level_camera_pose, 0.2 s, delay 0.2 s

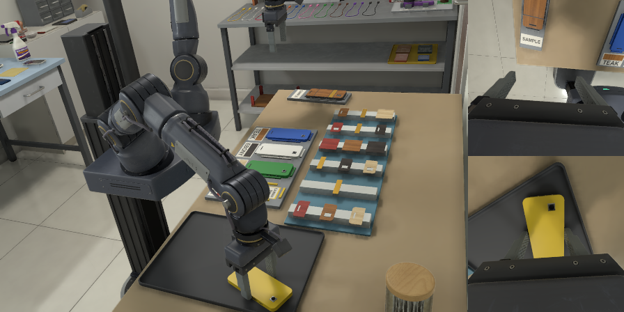R -45 692 678, 0 100 0, -72 0 -70, 65. L 90 484 1591, 0 100 0, -38 0 -92, 110. Base. Camera 712, -7 50 86, 99 14 0
R489673419500600500428500430065 L522621648500600500462500408110 B500500500

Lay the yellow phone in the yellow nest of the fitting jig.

R489671419500600500428500430055
